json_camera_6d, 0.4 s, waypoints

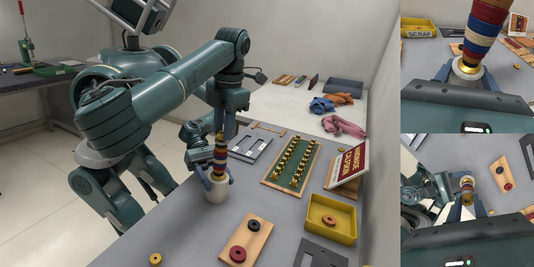R 56 -3 604, -5 89 46, 53 41 -74, 27. L 52 136 668, 42 67 -61, -89 16 -43, 61. Base. Camera 478, 5 -89 -46
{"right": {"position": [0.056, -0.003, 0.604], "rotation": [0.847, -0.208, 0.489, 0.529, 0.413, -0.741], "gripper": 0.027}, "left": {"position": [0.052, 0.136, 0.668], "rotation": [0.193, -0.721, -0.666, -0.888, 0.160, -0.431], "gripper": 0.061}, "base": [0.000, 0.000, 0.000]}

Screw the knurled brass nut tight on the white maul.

{"right": {"position": [0.056, -0.003, 0.604], "rotation": [0.988, -0.027, 0.152, 0.147, 0.461, -0.875], "gripper": 0.000}, "left": {"position": [0.052, 0.135, 0.668], "rotation": [0.193, -0.721, -0.665, -0.888, 0.159, -0.431], "gripper": 0.051}, "base": [0.000, 0.000, 0.000]}
